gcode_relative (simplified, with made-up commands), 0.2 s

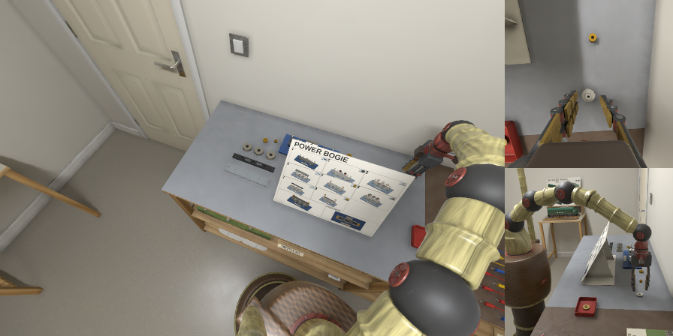R 818 39 57, 0 0 -100, 94 33 0, 47. Base. Camera 31 237 886, 36 34 -87, 68 -73 0

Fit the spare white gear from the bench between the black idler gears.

G91 G1 X-0.3 Y-1.9 Z-15.8
